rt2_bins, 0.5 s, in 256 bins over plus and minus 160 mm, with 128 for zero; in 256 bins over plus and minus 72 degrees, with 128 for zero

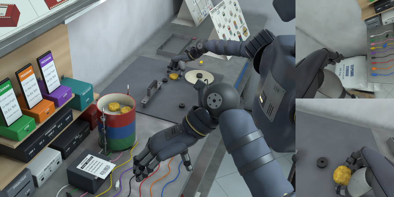R 283 -735 24, 26 23 -94, 68 -74 1, 28, tips 15 18 124, 15 79 126, 6 43 69, -10 41 62, -21 40 56. L 475 270 374, 0 0 -100, -100 0 0, 96, tips 15 12 123, 21 -106 124, 4 -106 125, -13 -107 122, -28 -104 102. Base. Camera 575 861 973, -8 -82 -56, -100 9 2

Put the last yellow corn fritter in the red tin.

0 128 128 150 128 128 128 223 128 130 127 128 126 127 128 128 128 128 128 128 128 128 128 128 128 128 128 128 128 0 128 128 128 128 128 128 128 128 128 128 128 128 128 128 128 128 128 128
